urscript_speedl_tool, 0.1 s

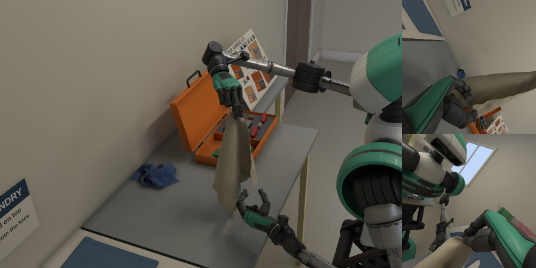R 69 658 1209, 13 91 -40, 27 -42 -87, 0, tips 14 40 125, 24 48 125, 6 50 126, -10 43 56, -22 42 51. L 107 901 1128, 4 -24 97, 98 -16 -8, 31, tips 15 -24 124, 24 -70 126, 6 -70 125, -10 -40 66, -22 -39 60. Base. Camera 1838, -3 51 86, 100 6 0

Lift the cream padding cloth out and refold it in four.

speedl(in_tool([0.000, 0.000, 0.000, 0.00, 0.00, 0.00]), a=5) # right
rq_move(255) # right
set_thumb([0.000, 0.000, 0.000]) # right
set_index([0.000, 0.000, 0.000]) # right
set_middle([0.000, 0.000, 0.000]) # right
set_ring([0.000, 0.000, 0.000]) # right
set_little([0.000, 0.000, 0.000]) # right
speedl(in_tool([-0.009, 0.000, 0.052, 0.00, 0.00, 0.00]), a=5) # left
rq_move(173) # left
set_thumb([0.000, 0.000, 0.000]) # left
set_index([0.000, 0.000, 0.000]) # left
set_middle([0.000, 0.000, 0.000]) # left
set_ring([0.000, 0.000, 0.000]) # left
set_little([0.000, 0.000, 0.000]) # left
set_base([0.000, 0.000, 0.00])
